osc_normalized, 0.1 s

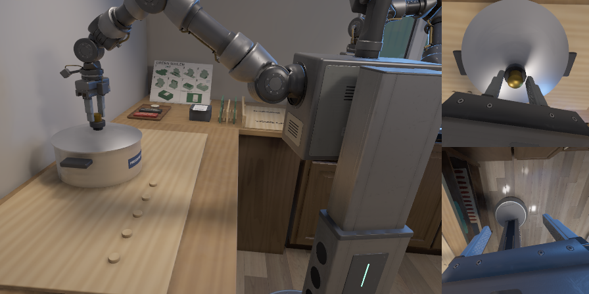R 353 -159 335, 0 0 -100, 0 -100 0, 110. L 271 775 213, 0 0 -100, 92 -39 0, 46. Base. Camera -723 521 508, 91 -16 -37, -14 -99 7

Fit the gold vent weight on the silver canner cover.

[0.000, 0.000, 0.000, 0.000, 0.000, 0.000, -1.00, -0.003, -0.003, 0.052, 0.000, 0.000, 0.000, 0.16, 0.000, 0.000, 0.000]
